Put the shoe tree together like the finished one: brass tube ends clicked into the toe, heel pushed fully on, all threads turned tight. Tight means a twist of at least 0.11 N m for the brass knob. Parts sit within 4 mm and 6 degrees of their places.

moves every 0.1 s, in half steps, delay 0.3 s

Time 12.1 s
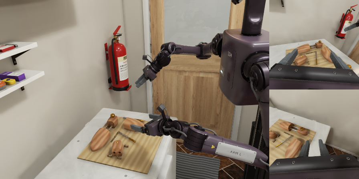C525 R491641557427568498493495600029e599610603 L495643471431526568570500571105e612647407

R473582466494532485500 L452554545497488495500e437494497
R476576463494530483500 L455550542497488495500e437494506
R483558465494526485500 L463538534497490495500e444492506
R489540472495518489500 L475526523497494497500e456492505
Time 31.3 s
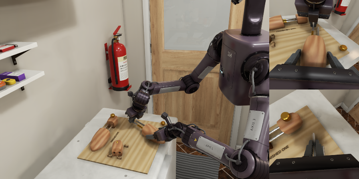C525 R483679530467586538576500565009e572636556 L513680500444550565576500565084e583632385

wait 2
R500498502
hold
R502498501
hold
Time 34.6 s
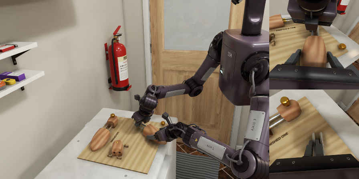C525 R491680521467586540577500564009e576640552 L514680499444551565576500565084e583631384

hold
hold
R498498507500500502510
R498498507500500502509
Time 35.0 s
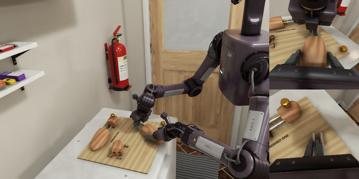C525 R490680522468587538576500565008e575639552 L512680500444550566576500565084e582632385

hold
hold
R502494501
R505476495
R505458486500498502500
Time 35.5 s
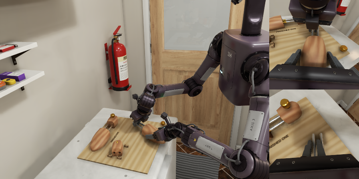C525 R489680523468587538576500565018e575639552 L513680500444550566576500565084e583632385

R488456470503486503500
R467462453505476503500
R455472444505470505500
R455480439505466505500
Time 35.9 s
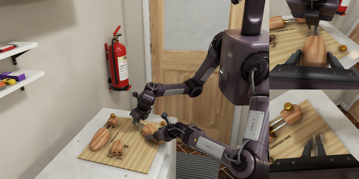C525 R489675521467586538576501565017e576640550 L513680500444550566576500565084e583632385

R462486440503466505500
R467488436502466508500
R471490435502466508500
R473490435504466507500
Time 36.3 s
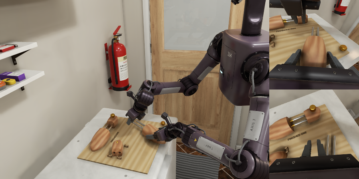C525 R479668508455583532557499582017e564633547 L513680500444550566576500565084e583632385

R479492433502466508500
R482492430500466508500
R488492429500466508500
R494492429500468506500
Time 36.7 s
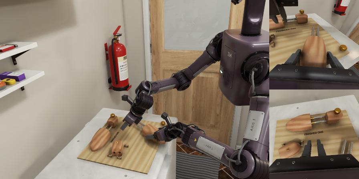C525 R473667495445580523537499593017e557626548 L513680500444550566576500565084e583632385

R499494440500474506500e485482489
R503494454499480504500
R504496476500488502500
hold
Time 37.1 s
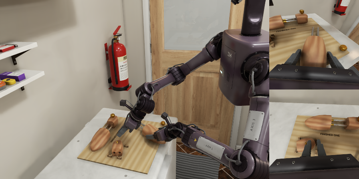C525 R470665477436576506510500600017e549617547 L513680500444550566576500565084e583632385

hold
R502498501
R502498501498500500540
R500502502498500500540
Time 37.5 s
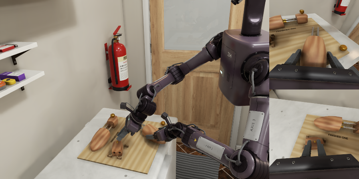C525 R470665472434575502503500600017e549617546 L513680500444550566576500565084e583632385

R500506502500500500540
R500506500500500500540
R500506500500500500540
R499506502500500500540
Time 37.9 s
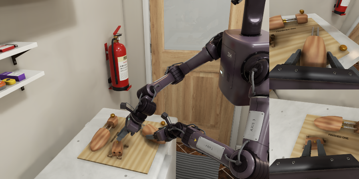C525 R470666472434575501503500600018e549617547 L513680500444550566576500565084e583632385

R498506500500500500539
R498506500
R500506502
R500506502
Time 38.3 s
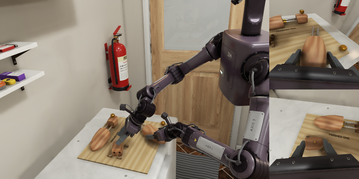C525 R469667472434575502503500600057e548616546 L513680500444550566576500565084e583632385

R500506502
R500506500
R498506500
R494514501
